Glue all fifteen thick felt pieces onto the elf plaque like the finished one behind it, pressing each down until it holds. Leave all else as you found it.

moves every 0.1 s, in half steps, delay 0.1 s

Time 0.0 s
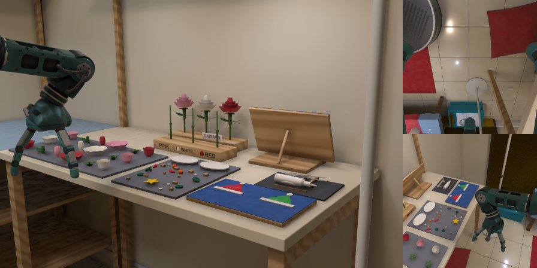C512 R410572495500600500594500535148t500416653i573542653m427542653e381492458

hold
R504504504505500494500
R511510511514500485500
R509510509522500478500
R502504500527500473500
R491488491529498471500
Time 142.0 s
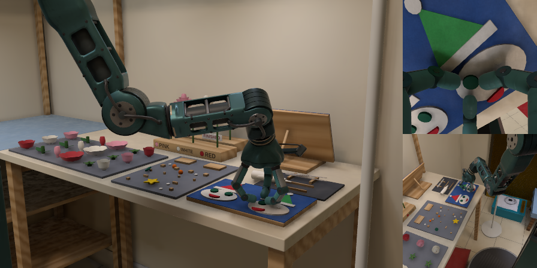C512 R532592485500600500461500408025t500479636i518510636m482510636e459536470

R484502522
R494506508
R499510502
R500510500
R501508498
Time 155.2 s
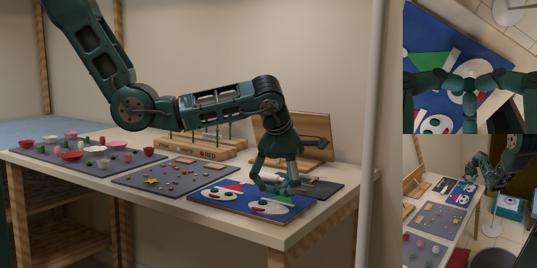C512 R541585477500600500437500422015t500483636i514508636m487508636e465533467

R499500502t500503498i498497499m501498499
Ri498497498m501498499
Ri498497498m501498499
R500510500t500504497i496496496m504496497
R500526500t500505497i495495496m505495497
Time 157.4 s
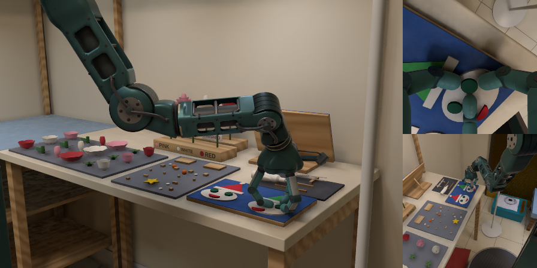C512 R541593477500600500438500422025t500479636i518510636m482510636e464533467

R532488496
R535496495t500500501
R519504497
R504510500
R497510501
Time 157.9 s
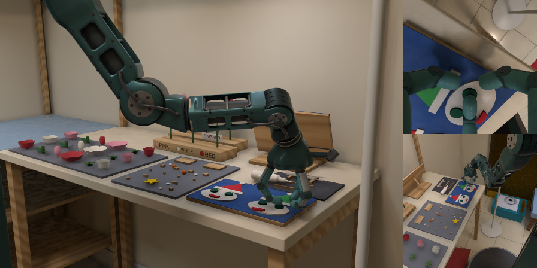C512 R547592476500600500438500422026t500478637i518510636m481511636e470530467

R497506501
R497506501m500500501
hold
hold
Rm499501503
Rm498501503
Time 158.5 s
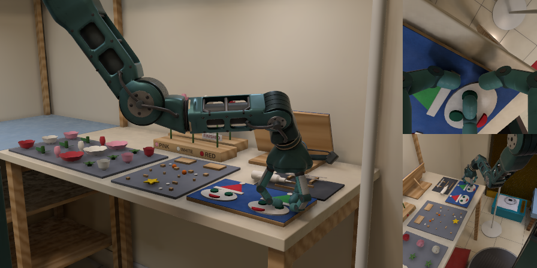C512 R546593476500600500438500422025t500478637i518510636m483510635e470530467

hold
R500506500
Rm497502503
R500502500
R503498499m497502504
R503494499
R500490500m497502503
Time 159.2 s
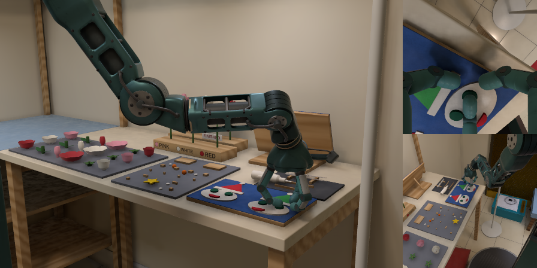C512 R547593476500600500438500422026t500478637i518510636m481511638e470530467

R494478500
R486462498m500500499
R461460495503500499500m502499498
R426472491505504498500
R412488492506504496500m502499498
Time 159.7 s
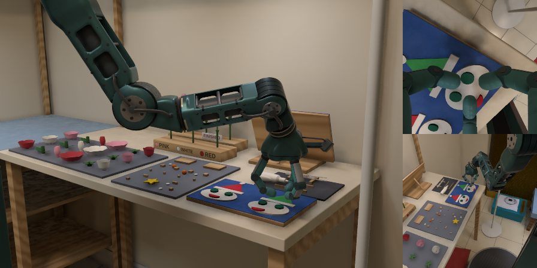C512 R536585475502600502437503423026t500478637i518510636m481511637e461535467

R422498494506504496500t500503499i497498499m505497497
R450502494503502497500t500502500i499499501m503498500
R479502498t500501499i499499500m501499499
Rt500503498i497498498m503498498
Rt500499500i499500500m501500500
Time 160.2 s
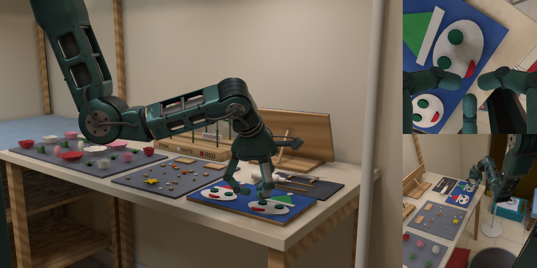C512 R528585474504600504436506424019t500481635i515509635m485509635e449539467

Rt500501500i497498499m503498499
R498508499t500503499i496497498m505497498
R501526498500498500500t500500501i500500501m500500501
R501538498t500502500i498499500m501499500
R503536499t500500501i502501502m497502502
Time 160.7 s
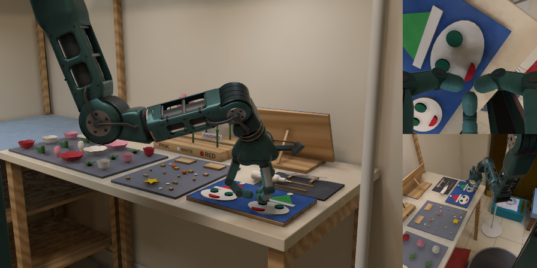C512 R528589474504600504436506423015t500482636i513508635m487507635e450539467

R500528500i502501501
R500520500
R498512499
hold
R500502500
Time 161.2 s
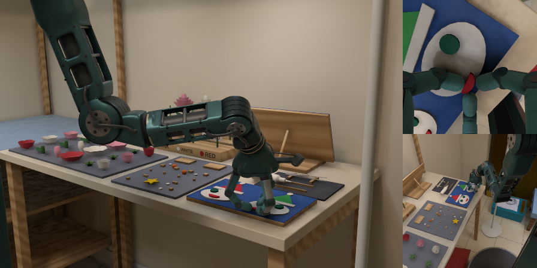C512 R528594474504600504437506423018t500483636i515509636m485508636e449539467

Rt500503500i498499500m502499500
Rt500505500i496498500m504498500
hold
Rt500504500i496498500m504498500
Rt500500499i499499499m501499499
